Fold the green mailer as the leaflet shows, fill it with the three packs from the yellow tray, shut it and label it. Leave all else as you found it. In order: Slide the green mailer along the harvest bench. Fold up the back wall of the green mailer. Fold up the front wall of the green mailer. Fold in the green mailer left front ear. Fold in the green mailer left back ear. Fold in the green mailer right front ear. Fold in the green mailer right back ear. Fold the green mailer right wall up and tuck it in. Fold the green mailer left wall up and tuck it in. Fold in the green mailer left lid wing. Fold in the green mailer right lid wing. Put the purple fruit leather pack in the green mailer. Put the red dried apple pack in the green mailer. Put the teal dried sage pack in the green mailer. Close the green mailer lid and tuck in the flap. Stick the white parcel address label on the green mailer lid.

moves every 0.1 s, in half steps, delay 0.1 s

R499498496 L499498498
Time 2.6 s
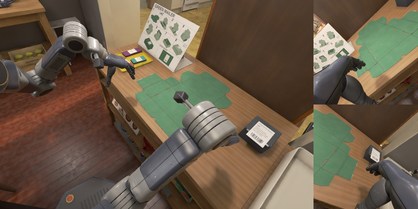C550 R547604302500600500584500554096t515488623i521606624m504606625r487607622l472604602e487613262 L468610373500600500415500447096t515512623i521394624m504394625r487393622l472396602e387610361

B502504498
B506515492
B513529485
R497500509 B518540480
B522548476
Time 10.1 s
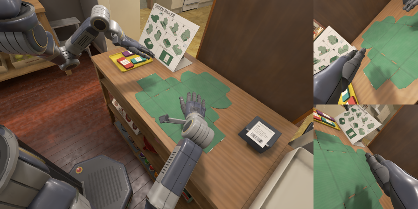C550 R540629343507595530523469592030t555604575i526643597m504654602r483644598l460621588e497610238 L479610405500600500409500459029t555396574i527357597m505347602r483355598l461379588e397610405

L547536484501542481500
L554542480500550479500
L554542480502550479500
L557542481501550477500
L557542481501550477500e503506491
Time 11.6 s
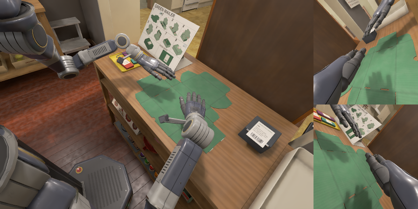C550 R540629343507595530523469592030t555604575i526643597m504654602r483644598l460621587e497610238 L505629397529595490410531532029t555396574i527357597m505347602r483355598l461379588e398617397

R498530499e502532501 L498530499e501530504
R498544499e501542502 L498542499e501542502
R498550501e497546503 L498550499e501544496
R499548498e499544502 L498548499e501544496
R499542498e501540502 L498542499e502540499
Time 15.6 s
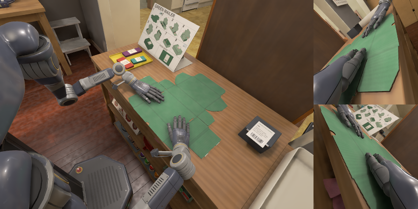C550 R531667332504594535509465593032t555604575i526645594m503656599r481647595l461623586e481642233 L493666389531594485416535542031t555396574i527356595m503345600r482354596l460377585e392648377

R464516463490484503500i501494507m502490511l499501496 L459514473502516508500m504508509
R464516463490484503500i501493507r502496505l499502496 L459514473503516510500i500505505r502504504
R464516463490482503500i501493508m503489511r502494506l500501498 L458512471503516510500i501505506r503505505
R464516463490482501500i501493508r502494507l500499501 L458514471503516510500m504508509
R466516462488482501500i501493508m504489512r502494506 L458514471505516509500i501505506r503505506
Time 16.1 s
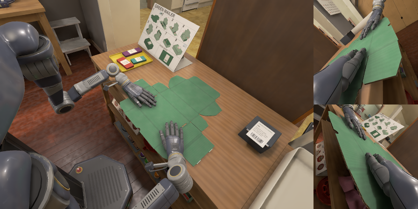C550 R522667323500593536497464593031t555604575i527645595m503655600r482646596l460623584e472644230 L483666383530593481422536551031t555396574i526355596m503345600r482355597l460377585e390650367

R466516462488482501500i501492508r502494506l500499502 L459514475505516509500m504509510r502506506
R470516469488486501500m504489512l500500501 L464514477505514511500m504510510
R477516478488488501500i501492508r502493507e499498490 L472514481505510511500i501505506r502505505
R483518486m505489511r502495506 L477516499i502505505
Ri501493508 L486518494i501504504r501504505
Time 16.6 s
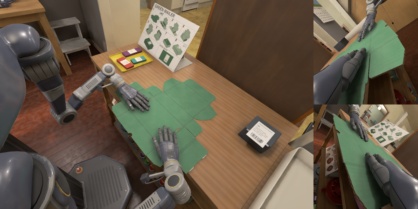C550 R518666318497593536491464593030t555604575i527643596m503654601r482645597l460623585e468645228 L478666379530593480426536556030t555396574i527356597m505346601r483356598l460377585e403653350

Ri501493508m506489511r503494506 L489518497503504512500
Rm506487512 Li502506506
Ri500492508m506487513r503494507 L491514498m503510510
Lm503511511
R494514493r503493508 L491510498
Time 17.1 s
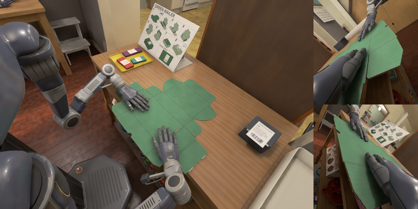C550 R518666318497593536491464593030t555604575i527644597m504654601r482645597l460623585e468645228 L478666378529593479425536556030t555396574i527356596m504346601r482355597l460377585e403653350

R493492496m505487513r503493507 L491486498m503511511e473498535
R488468495487494498500 L493462504m503511511e458494571
R464460484482490497500i500495505 L504456534507504508500i501504504m502509509e447482624
R438462473480486496500i500502498m501495504r499503497 L515460566504506507500i499497497m499500501r499497497
R416470464478482496500i500506494m499500500r498506494e491484469 L526474595503506503500i499495495m497492493r498496495
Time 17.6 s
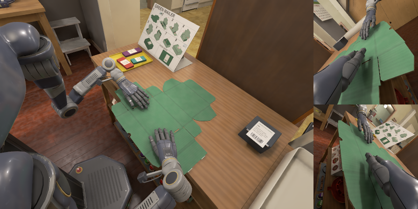C550 R510659314496596526485474595021t555604575i527637603m509642613r485639603l460623585e470642225 L479658386523595481425530559022t555396574i528362602m507356611r484359602l460377585e393649374

R406482457476480497500i500506494m497509491e483484465 L531488612503506503500m497492492r498496496
R422500461480484497500m496509491r498503497 L533496618503506503500m498495494r499498498
R448516474487488500500i500502498m497508492r499501499 L533496619503506503500i499499499m499497496r500499499
R473526485494494500500 L531496618505506503500m500498498
R490528495m500502498 L531496618505506503500
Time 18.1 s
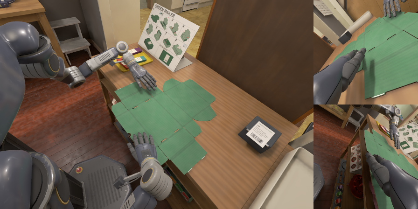C550 R493660306497599511473488595030t555604575i527644597m504653602r482645598l460623585e463640218 L488656418518597482428526565029t555396574i527357597m504347602r482355598l460377585e401632406

R498528499 L529500610503506503500
R498528499 L525504599503506503500
R499522498 L520516575
L515536535502502501500
L515542495
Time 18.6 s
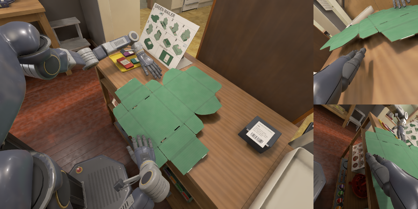C550 R493665306496599512473487595030t555604575i527644597m505653602r482646596l460623585e460641218 L495661441515597482431523569030t555396574i526357597m504346602r482355597l460377585e418617417

R497502497 L527524465e505514490
Rr501498503 L539508449e503516489
Rr501497503 L544500443
Rr501498502 L544500443
L544500443
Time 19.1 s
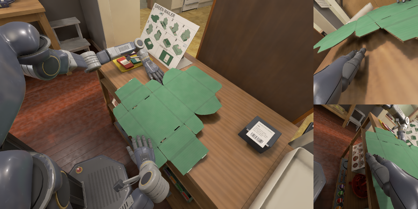C550 R493665305496599512472487595030t555604575i527644597m505653602r483646596l460623585e460641218 L505663429515597483431523569030t555396574i526357597m504346602r482355597l460377585e420621414

Rr500497503 L544502443
Rr500496504 L542500446
L542500446
Rr500496504 L544500445m500501500e522502491
R499494498r500497503 L537500456
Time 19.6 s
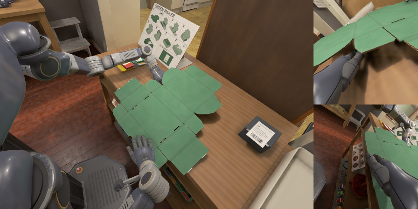C550 R493665305497599512472487595030t555604575i527644597m505653602r483645597l460623585e460641218 L518663414515597483431523569030t555396574i526357597m504346601r482355597l460377585e426624410

R500480500 L516500476
R510470512500504500500r499498503 Lm500501501
R534470538509514502500r499500501 Lm500500501
R558480562515522502500r500502498
R575490576520528503500 Lm500502502
